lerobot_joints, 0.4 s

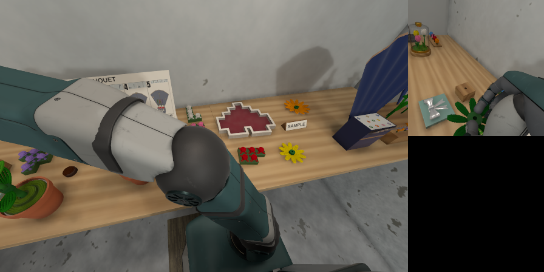R joints -70 22 59 54 42, 260 633 258, -29 38 -88, 80 60 0, 6, tips 18 31 107, 18 60 108, 6 44 71. Torso joints 318. Base. Head -12 49. Camera 17 158 507, 65 -13 -75, -20 -98 0
{"j1.pos": -69.5, "j2.pos": 22.2, "j3.pos": 58.7, "j4.pos": 53.7, "j5.pos": 42.2, "grip.pos": 7, "thumb_x.pos": 17.7, "thumb_y.pos": 30.6, "thumb_z.pos": 106.5, "index_x.pos": 18.0, "index_y.pos": 60.3, "index_z.pos": 107.8, "middle_x.pos": 6.4, "middle_y.pos": 43.6, "middle_z.pos": 70.7, "t1.pos": 317.7, "forward.pos": 0.0, "left.pos": 0.0, "turn_left.pos": 0.0, "pan.pos": -11.5, "tilt.pos": 48.7}

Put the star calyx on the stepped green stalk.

{"j1.pos": -69.5, "j2.pos": 22.0, "j3.pos": 59.7, "j4.pos": 52.9, "j5.pos": 42.2, "grip.pos": 5, "thumb_x.pos": 17.6, "thumb_y.pos": 31.1, "thumb_z.pos": 105.7, "index_x.pos": 17.9, "index_y.pos": 59.2, "index_z.pos": 107.2, "middle_x.pos": 6.3, "middle_y.pos": 43.6, "middle_z.pos": 70.6, "t1.pos": 317.7, "forward.pos": 0.0, "left.pos": 0.0, "turn_left.pos": 0.0, "pan.pos": -11.5, "tilt.pos": 48.7}
